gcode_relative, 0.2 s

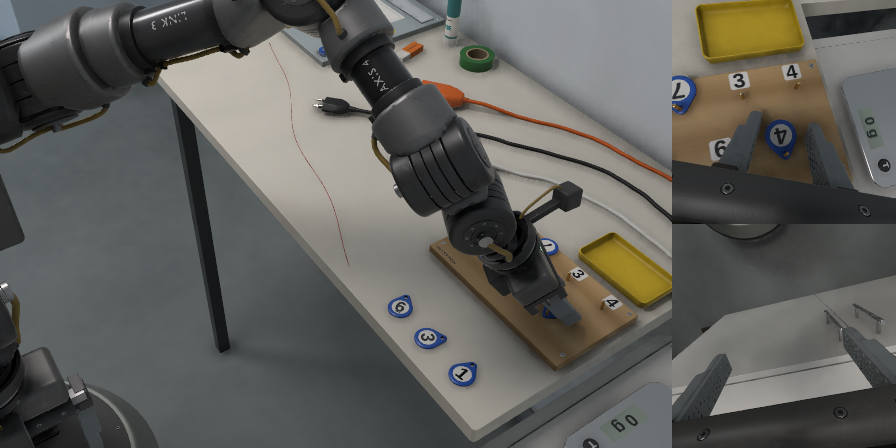R 504 85 118, 0 0 -100, 0 100 0, 110. L 574 698 33, 26 56 -79, 91 -42 0, 44. Camera 954 127 755, -61 39 -69, 54 84 -1

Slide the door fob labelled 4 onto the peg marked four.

T2 G91 G1 X-0.1 Y-0.3 Z-3.7
